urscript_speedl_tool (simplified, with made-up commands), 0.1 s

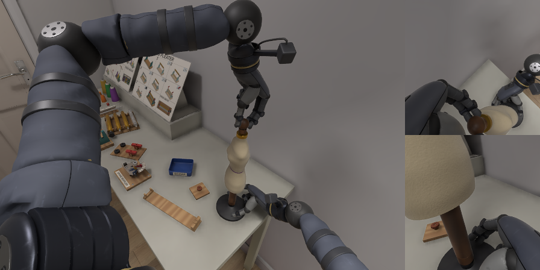R 109 614 417, -75 66 4, -2 -9 100, 66, tips 19 6 124, 24 87 125, 8 87 125, -10 41 64, -21 39 58. L 104 274 418, -29 94 -19, -77 -34 -53, 21, tips 15 -28 124, 23 -64 125, 7 -63 125, -10 -41 56, -22 -41 52. Base. Head 45 37. Camera 1439, 0 60 80, 100 0 0

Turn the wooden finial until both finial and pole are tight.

right: speedl(in_tool([0.000, 0.000, 0.000, 0.00, 0.00, 0.00]), a=5)
right: rq_move(85)
right: set_thumb([0.000, 0.000, 0.000])
right: set_index([0.000, 0.000, 0.000])
right: set_middle([0.000, 0.000, 0.000])
right: set_ring([0.000, 0.000, 0.000])
right: set_little([0.000, 0.000, 0.000])
left: speedl(in_tool([0.008, 0.000, 0.000, -0.01, -0.74, 2.12]), a=5)
left: rq_move(238)
left: set_thumb([0.000, 0.000, 0.000])
left: set_index([0.000, 0.000, 0.000])
left: set_middle([0.000, 0.000, 0.000])
left: set_ring([0.000, 0.000, 0.000])
left: set_little([0.000, 0.000, 0.000])
set_base([0.000, 0.000, 0.00])
set_head([0.00, 0.00])
